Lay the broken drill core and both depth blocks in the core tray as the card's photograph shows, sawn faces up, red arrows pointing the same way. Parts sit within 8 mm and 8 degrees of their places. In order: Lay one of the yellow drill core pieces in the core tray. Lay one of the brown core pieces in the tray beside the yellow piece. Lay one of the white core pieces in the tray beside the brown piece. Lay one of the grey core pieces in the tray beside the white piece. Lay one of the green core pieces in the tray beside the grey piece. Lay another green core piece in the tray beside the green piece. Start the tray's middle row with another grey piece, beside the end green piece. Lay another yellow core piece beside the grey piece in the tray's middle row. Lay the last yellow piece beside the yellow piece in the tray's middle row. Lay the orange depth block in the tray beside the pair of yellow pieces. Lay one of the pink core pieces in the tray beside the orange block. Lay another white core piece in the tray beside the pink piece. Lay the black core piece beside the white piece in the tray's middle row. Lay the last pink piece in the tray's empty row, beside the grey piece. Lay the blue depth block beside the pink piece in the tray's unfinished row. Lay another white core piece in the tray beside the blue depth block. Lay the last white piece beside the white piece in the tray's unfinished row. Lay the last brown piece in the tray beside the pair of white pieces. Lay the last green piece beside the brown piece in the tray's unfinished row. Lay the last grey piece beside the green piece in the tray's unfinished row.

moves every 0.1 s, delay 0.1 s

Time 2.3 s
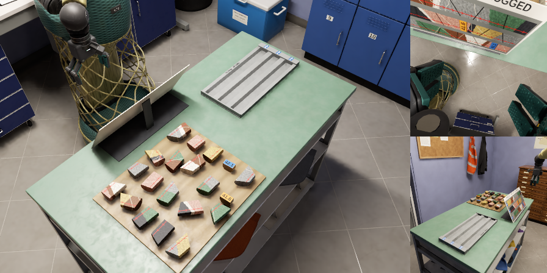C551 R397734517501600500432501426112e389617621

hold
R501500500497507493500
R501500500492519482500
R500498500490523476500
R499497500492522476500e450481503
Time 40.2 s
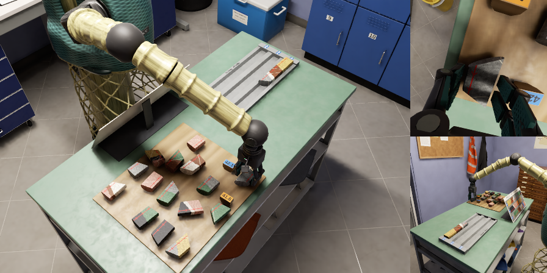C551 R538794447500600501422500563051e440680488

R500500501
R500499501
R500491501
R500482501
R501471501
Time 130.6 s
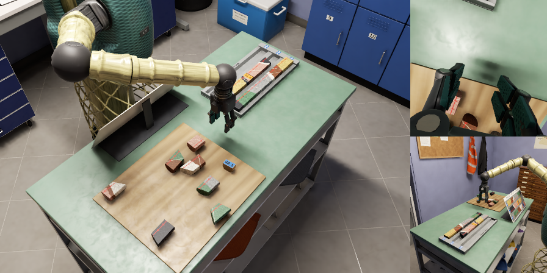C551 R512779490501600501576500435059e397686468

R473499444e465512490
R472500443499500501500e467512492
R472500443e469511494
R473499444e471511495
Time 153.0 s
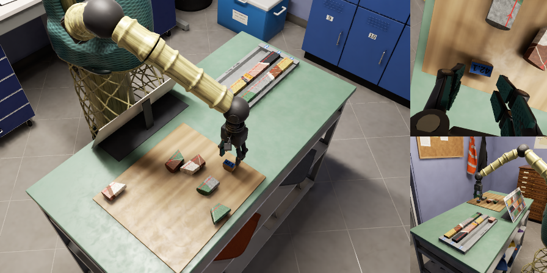C551 R523786463500600500420500560056e428662492

R499521500500498501500
R500518500e504509496
R500512501e502507496
R500507501500500500479
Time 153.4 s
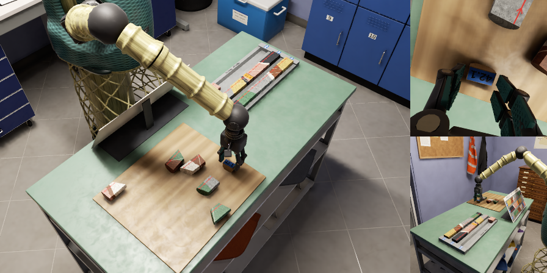C551 R523793462499600500419499558056e430665491

R500503501
R500501500
hold
R500499500
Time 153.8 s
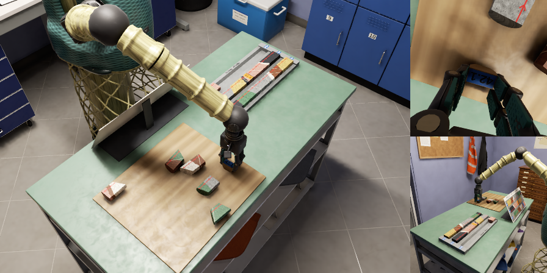C551 R523794462499600500419499558043e431667490

R500491501
R500482501
R500472501
R500469502e489486504
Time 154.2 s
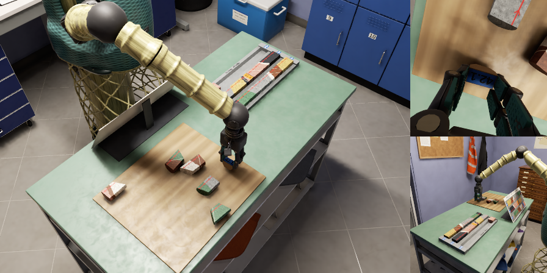C551 R523787462499600500419500558043e428663491

R500472510e490485506
R499479520e493483510
R499485536500501500500e497479515
R499490550500502500500e501477520
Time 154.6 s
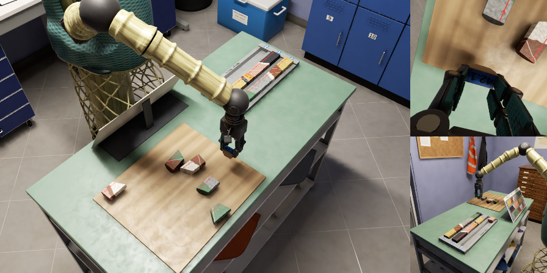C551 R523778471500600500419500559043e425655496

R498495558e505477524
R498498561500501500500e507479525
R497499561501502500500e508480526
R497500562501502501500e510481527
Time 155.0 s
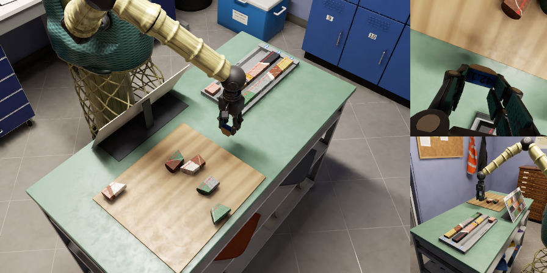C551 R522777494500600499420501561043e427647504

R498499563e511483528
R498500563501501500500e512483530
R497500562501502500500e512484531
R497499562501502500500e513486532
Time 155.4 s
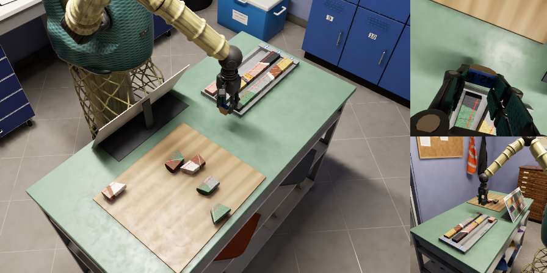C551 R521777522500600499422500563043e432638518

R498500562500502500500e514487534
R498502562
R498505562501501500500
R498507561501502500500e517494536
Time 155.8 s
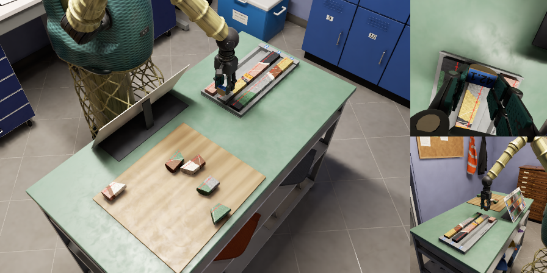C551 R520777549500600499424501564043e439632534

R498511554e518498532
R498513546501501500500e518501528
R499512532
R500512518
